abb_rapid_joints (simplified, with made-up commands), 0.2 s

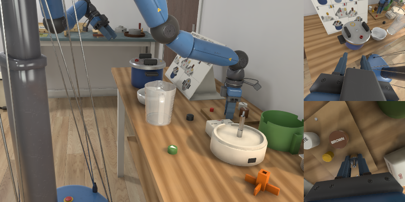R joints 29 23 53 0 -76 -159, 496 -450 29, 0 0 -100, -78 -63 0, 25. L joints 33 6 102 51 -109 -84, 469 272 237, 28 -69 -67, -93 -37 -1, 42. Torso joints 839. Base. Camera -483 -931 488, 68 63 -37, 69 -72 5
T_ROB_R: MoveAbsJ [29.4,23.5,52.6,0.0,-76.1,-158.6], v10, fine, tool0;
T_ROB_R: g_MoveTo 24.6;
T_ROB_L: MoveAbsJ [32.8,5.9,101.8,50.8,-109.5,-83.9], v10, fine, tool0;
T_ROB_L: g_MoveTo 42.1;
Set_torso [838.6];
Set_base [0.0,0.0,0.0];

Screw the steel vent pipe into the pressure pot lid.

T_ROB_R: MoveAbsJ [29.4,23.1,54.2,0.0,-77.3,-158.6], v40, fine, tool0;
T_ROB_R: g_MoveTo 0.0;
Set_base [0.0,0.1,0.0];
